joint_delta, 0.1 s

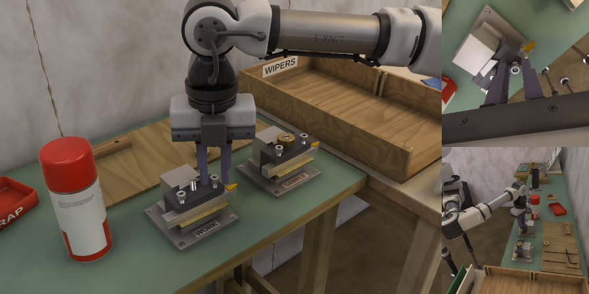R joints 76 93 -81 119 -83 95 -90, 644 -116 888, 1 0 -100, -71 -70 -1, 19. Torso joints 564. Base. Camera 291 246 1267, 57 -61 -55, -74 -67 -2

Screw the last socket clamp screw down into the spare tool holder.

R498486508499494514196500 B500500500
